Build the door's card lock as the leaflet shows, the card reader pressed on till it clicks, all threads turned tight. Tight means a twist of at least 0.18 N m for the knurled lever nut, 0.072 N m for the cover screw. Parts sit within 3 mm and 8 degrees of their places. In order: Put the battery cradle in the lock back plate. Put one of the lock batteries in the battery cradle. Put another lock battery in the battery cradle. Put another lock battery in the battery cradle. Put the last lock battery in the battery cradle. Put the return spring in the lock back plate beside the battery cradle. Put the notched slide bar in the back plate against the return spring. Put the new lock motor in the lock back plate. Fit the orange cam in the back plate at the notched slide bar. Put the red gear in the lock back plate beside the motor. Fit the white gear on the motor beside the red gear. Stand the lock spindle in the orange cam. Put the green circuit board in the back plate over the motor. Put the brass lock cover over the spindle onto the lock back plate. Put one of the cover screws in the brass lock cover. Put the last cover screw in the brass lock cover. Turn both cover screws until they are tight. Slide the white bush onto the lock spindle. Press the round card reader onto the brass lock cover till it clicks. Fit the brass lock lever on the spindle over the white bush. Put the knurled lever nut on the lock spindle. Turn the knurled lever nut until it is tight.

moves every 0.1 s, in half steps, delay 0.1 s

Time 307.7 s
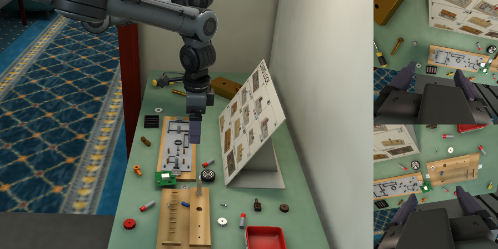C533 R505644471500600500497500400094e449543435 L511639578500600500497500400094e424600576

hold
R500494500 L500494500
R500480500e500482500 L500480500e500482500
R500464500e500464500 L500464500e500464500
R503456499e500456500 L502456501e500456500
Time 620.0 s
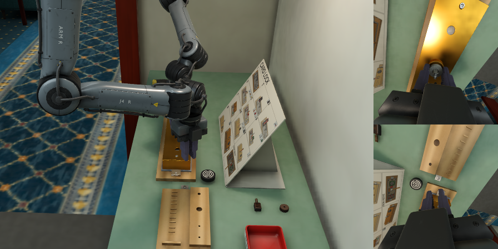C533 R502677486500600499412500453015e425604453 L494688540500600500401500486031e487591611

hold
hold
L500502500500500500510
L500502500500500500503
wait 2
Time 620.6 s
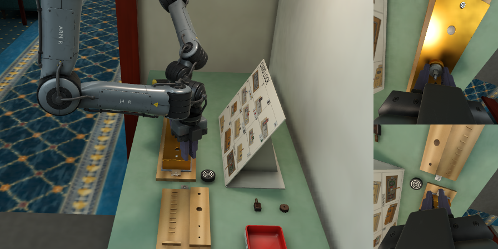C533 R502677486500600499412500453015e425604453 L494688540500600500401500486031e487591611

hold
hold
hold
R513512506502492501540 L499478502500500500510e509494504
R527526513502486501540 L503458508500498500500
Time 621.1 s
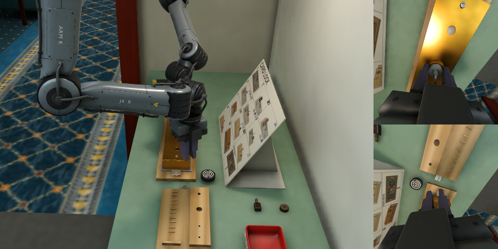C533 R502677486500600499412500453015e425604453 L493689540500600500401500486034e487591611

R544538520500478500540e572502478 L511456537500492500500
R550548525500472500540e590498476 L513466567500486500500
R555554528500470500540 L517490587500482500500
R552552526500470500527 L520512595500480500500
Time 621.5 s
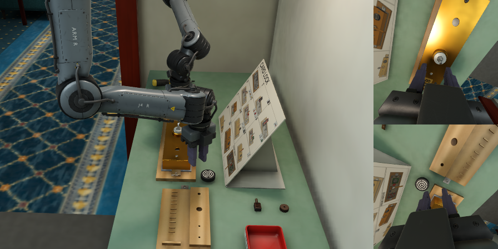C533 R510685490500600500421500439037e439605450 L495680547500600500402500480044e488587619

R540540518500476500500 L518520598500480500500
R527526513500484500500 L519520597500480500500
R514512507 L519522597500480500500
R504504502 L519522597500480500500
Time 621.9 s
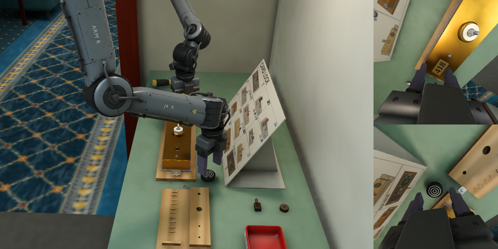C533 R520694494500600499433499426064e454603450 L500683569500600500406500465044e482581635

R500500500503500499500 L519522597500480500500e480468548
L519522597500480500500
R501500498500500500500 L520522598500480500500
L519520597500480500500
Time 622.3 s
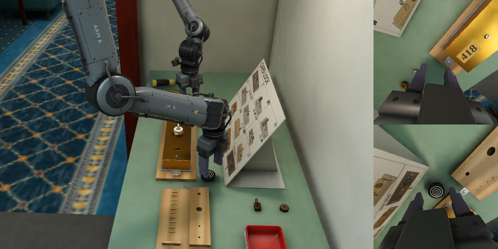C533 R520695494500600500434500425064e454603450 L504688590500600500413500451044e477575646

L518520598500480500500
L519520597500480500500
L520520595500480500500
L518520589500480500500
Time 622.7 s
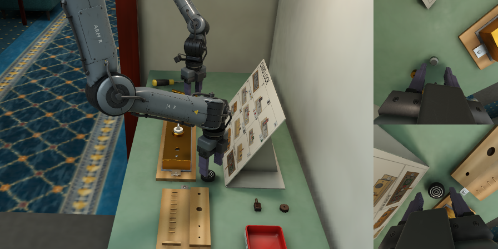C533 R520695494500600500434500425064e455603451 L508693612500600500421500438044e473571653

L512516573500484500500
L509512549500490500500
L505506525
hold
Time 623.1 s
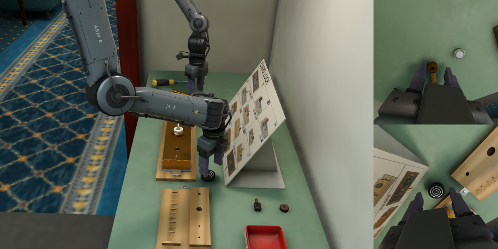C533 R520695494500600500434500425064e455603451 L512697628500600500430500429044e471569654

L500500500
hold
R499502502
R496514504
R492526507
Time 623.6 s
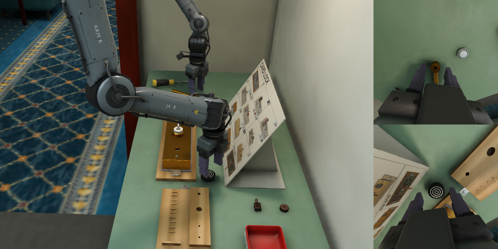C533 R520695494500600500434500425064e455603451 L512697629500600500430500429044e471569654

R492530507
R494530504
R497528501
R500522500
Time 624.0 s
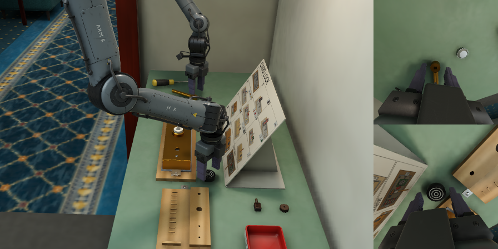C533 R519701495500600500434500425064e456603451 L512697629500600500430500429044e471569654

R500512500
R500504500
hold
R500500500500500500474
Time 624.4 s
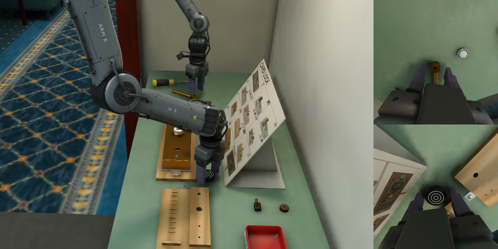C533 R518704495500600500433500425064e457603452 L512697629500600500430500429044e471569654

hold
hold
hold
hold
hold
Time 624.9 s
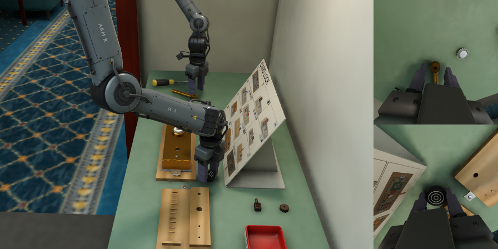C533 R518704495500600500433500425046e457603452 L512697629500600500430500429044e471569654

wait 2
R498478504
R492454507
R479436516
R463430529e453508499
